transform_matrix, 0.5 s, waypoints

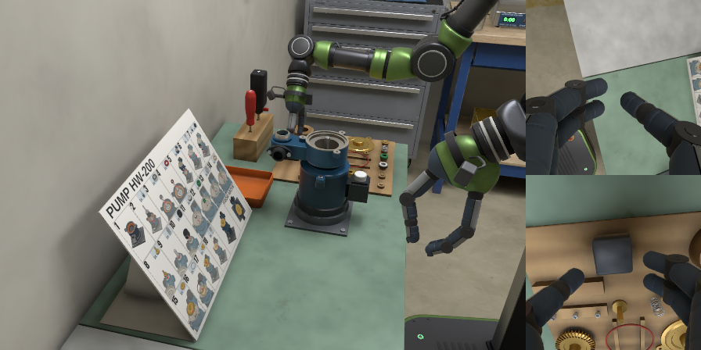R 589 -284 71, 0 0 -100, -16 -99 0, 54, tips 0 -36 146, 12 35 147, -12 35 147. L 399 456 293, 34 25 -91, 87 -45 20, 13, tips 0 15 145, 12 -14 147, -12 -15 147. Base. Camera 590 1042 740, 5 -85 -52, -100 -7 2
right matrix: 0.986 -0.165 0.001 0.589 -0.165 -0.986 -0.002 -0.284 0.001 0.001 -1.000 0.071; gripper: 0.054; thumb: 0.000 -0.036 0.146; index: 0.012 0.035 0.147; middle: -0.012 0.035 0.147
left matrix: 0.358 0.870 0.338 0.399 0.856 -0.451 0.254 0.456 0.373 0.198 -0.906 0.293; gripper: 0.013; thumb: 0.000 0.015 0.145; index: 0.012 -0.014 0.147; middle: -0.012 -0.015 0.147
base: 0.000 0.000 0.000

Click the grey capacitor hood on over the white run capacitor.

right matrix: 0.986 -0.164 0.001 0.589 -0.164 -0.986 -0.002 -0.284 0.001 0.002 -1.000 0.024; gripper: 0.043; thumb: 0.000 -0.031 0.146; index: 0.012 0.030 0.147; middle: -0.012 0.030 0.147
left gripper: 0.012; thumb: 0.000 0.015 0.144; middle: -0.012 -0.016 0.147
